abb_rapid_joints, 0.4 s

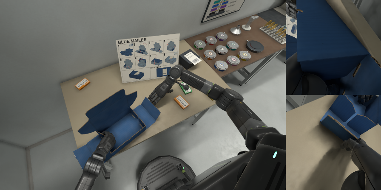R joints 59 30 -56 68 87 -82 -74, 515 -165 36, 3 -10 -99, -18 98 -10, 96, tips 15 -36 106, 21 129 107, 5 134 106, -12 134 103, -31 125 83. L joints 15 65 -44 114 43 -21 -44, 441 260 18, 68 14 -72, -21 98 0, 0, tips 10 -42 122, 18 -56 125, 4 -52 125, -12 -48 121, -27 -49 108. Torso joints 279. Base. Camera 157 176 885, 45 -24 -86, -46 -89 1
T_ROB_R: MoveAbsJ [58.6,30.1,-56.1,68.0,87.2,-81.7,-74.0], vmax, fine, tool0;
T_ROB_R: g_MoveTo 96.0;
T_ROB_R: Set_thumb [15.4,-36.1,106.4];
T_ROB_R: Set_index [21.2,129.4,107.3];
T_ROB_R: Set_middle [4.5,134.4,105.8];
T_ROB_R: Set_ring [-12.3,133.7,102.8];
T_ROB_R: Set_little [-30.8,125.3,83.1];
T_ROB_L: MoveAbsJ [15.4,65.4,-43.9,113.8,43.1,-20.8,-43.6], vmax, fine, tool0;
T_ROB_L: g_MoveTo 0.0;
T_ROB_L: Set_thumb [10.1,-41.6,122.4];
T_ROB_L: Set_index [17.7,-56.0,125.4];
T_ROB_L: Set_middle [3.7,-51.9,125.3];
T_ROB_L: Set_ring [-12.4,-48.1,121.2];
T_ROB_L: Set_little [-27.2,-49.4,108.4];
Set_torso [279.5];
Set_base [0.0,0.0,0.0];

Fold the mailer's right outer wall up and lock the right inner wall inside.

T_ROB_R: MoveAbsJ [58.2,27.2,-57.4,68.9,85.0,-80.7,-70.5], vmax, fine, tool0;
T_ROB_R: Set_thumb [14.7,-36.3,106.5];
T_ROB_R: Set_index [21.1,129.4,107.0];
T_ROB_R: Set_middle [3.6,135.9,105.8];
T_ROB_R: Set_ring [-12.3,131.6,103.4];
T_ROB_R: Set_little [-30.6,125.4,83.0];
T_ROB_L: MoveAbsJ [14.7,64.3,-44.2,113.1,42.0,-20.8,-43.6], vmax, fine, tool0;
T_ROB_L: Set_thumb [19.0,-71.3,107.3];
T_ROB_L: Set_index [19.3,-37.5,118.1];
T_ROB_L: Set_middle [4.7,-42.7,120.4];
T_ROB_L: Set_ring [-11.7,-45.0,119.7];
T_ROB_L: Set_little [-27.1,-48.4,108.6];
Set_base [0.1,0.4,0.0];
